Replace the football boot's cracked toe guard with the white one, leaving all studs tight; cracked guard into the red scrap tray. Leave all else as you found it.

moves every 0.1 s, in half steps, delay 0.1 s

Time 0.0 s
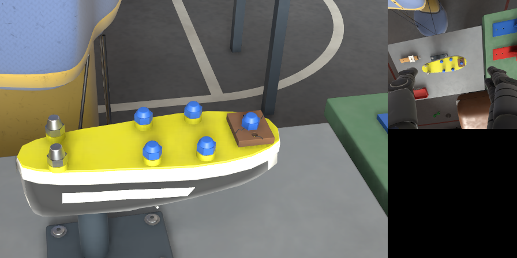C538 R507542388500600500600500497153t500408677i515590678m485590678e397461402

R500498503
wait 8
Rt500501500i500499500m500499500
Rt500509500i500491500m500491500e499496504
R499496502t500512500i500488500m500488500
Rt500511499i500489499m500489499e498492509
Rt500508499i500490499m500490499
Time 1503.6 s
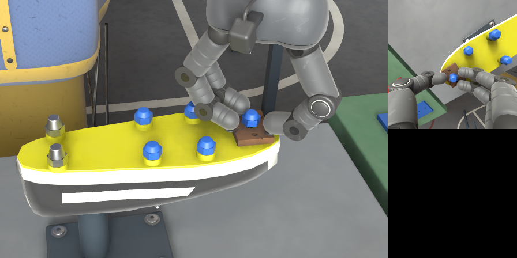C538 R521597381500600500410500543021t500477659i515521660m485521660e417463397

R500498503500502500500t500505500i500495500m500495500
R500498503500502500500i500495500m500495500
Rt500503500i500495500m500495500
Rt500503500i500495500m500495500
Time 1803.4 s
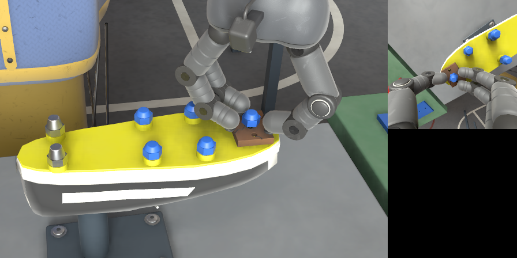C538 R521597381500600500410500544020t500478658i515521660m485521660e417464396

Ri500495500m500495500e501502498
Rt500503500i500495500m500495500
Rt500503500i500495500m500495500
Rt500503500i500495500m500495500
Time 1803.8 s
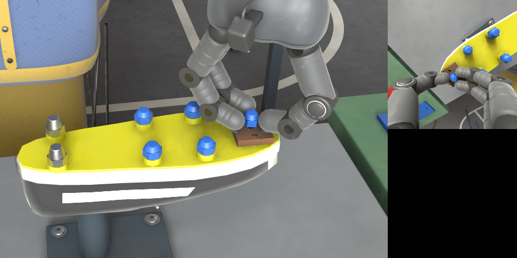C538 R521597381500600500411500546009t500483658i515515660m485515660e417464396

Rt500501500i500495500m500495500
Rt500498500i500500499m500495500
R500500503500498500500m500494500
R500500503500496500500t500502499i500498499m500499499
R502498501500496500500t500505498i500496499m500498498
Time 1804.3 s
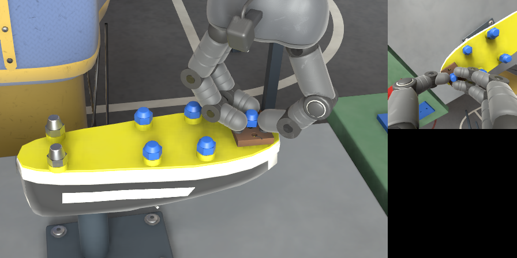C538 R521597381500600500411500545006t500483659i515512660m485510661e417464396

R500498500500496500500i500495499m500499498
Rt500502499i500499499m500501499
Rt500496500i500505500m500506500
Rt500493500i500509500m500509500
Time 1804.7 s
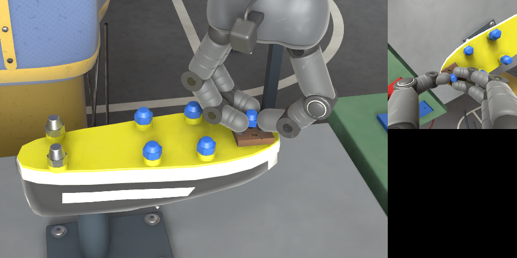C538 R521597381500600500410500543004t500485658i515511660m485511660e417463397

Ri500509500m500509500
hold
Ri500502500
hold
